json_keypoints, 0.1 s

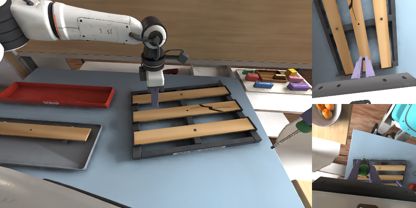R 380 -241 288, 0 0 -100, -28 96 0, 29. L 486 124 104, 1 -1 -100, -93 -36 0, 9. Base. Head 16 48. Camera 146 21 497, 64 18 -75, 27 -96 0
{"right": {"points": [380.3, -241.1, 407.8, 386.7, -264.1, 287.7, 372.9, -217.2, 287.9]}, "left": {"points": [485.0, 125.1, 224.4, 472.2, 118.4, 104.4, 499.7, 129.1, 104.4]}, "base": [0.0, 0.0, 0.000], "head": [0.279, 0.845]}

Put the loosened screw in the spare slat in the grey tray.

{"right": {"points": [380.1, -240.7, 408.2, 382.6, -250.1, 288.2, 376.9, -230.8, 288.2]}, "left": {"points": [461.2, 183.7, 223.4, 451.4, 179.6, 103.4, 470.2, 186.4, 103.4]}, "base": [-0.1, 0.0, 0.000]}
